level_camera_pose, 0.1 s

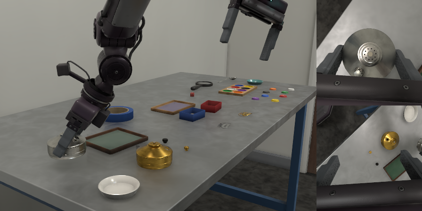R 194 68 778, -32 93 -20, -87 -37 -33, 104. L -203 278 732, -54 84 6, 10 0 99, 84. Camera 1184, 0 25 97, 100 0 0
R548517444468593480413463467104 L449569433446584506510500599084

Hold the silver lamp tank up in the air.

R544522447457586472413453489104 L453563435447584509517500599074
